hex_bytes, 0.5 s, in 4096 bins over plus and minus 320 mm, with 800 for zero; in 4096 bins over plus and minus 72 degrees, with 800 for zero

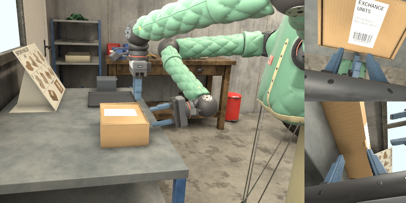R 20 332 941, -97 18 -19, -18 -98 -4, 50. L -45 236 903, 0 100 0, -19 0 98, 50. Base. Camera 1248, 1 28 96, 100 -4 0

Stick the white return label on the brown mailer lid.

66396768D8C98008098B583268C6AA8008008008B6800800800
